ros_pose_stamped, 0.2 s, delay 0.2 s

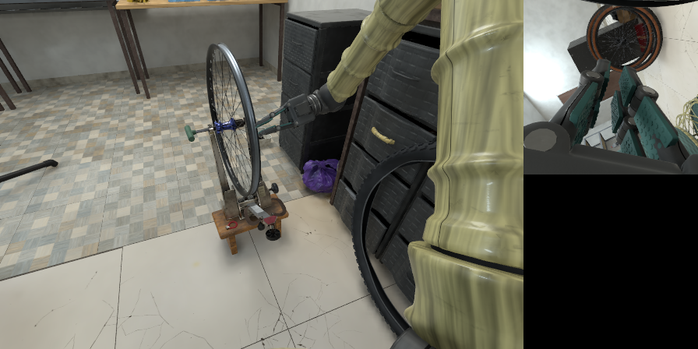R 698 -312 681, 3 97 -22, -63 -16 -76, 14. Base. Head -25 40. Camera 127 -36 1033, 69 -33 -64, -43 -90 0
pose: {position: {x: 0.6983, y: -0.3123, z: 0.6809}, orientation: {x: -0.735, y: 0.268, z: 0.195, w: 0.592}}
gripper: {position: 0.0140}
base: {forward: 0.0000, left: 0.0000, turn_left: 0.000}
head: {pan: -0.442, tilt: 0.695}

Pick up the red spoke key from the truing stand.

pose: {position: {x: 0.6987, y: -0.3120, z: 0.6800}, orientation: {x: -0.735, y: 0.269, z: 0.195, w: 0.592}}
base: {forward: -0.0565, left: -0.0045, turn_left: 0.165}
head: {pan: -0.444, tilt: 0.694}
